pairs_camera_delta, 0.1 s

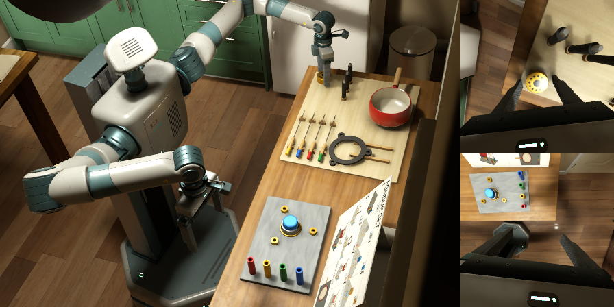R -63 196 1528, 13 66 74, -48 69 -54, 128. L 379 -314 2331, 13 67 73, 16 72 -68, 80. Base. Camera 1588, -13 -66 -74

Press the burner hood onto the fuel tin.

R: position x=+0 y=+0 z=+0 | L: position x=+0 y=+0 z=+0 rotation rx=+0.0 ry=+0.3 rz=-0.3 grip=-40 | base forward=+0 left=+0 turn_left=+0.0
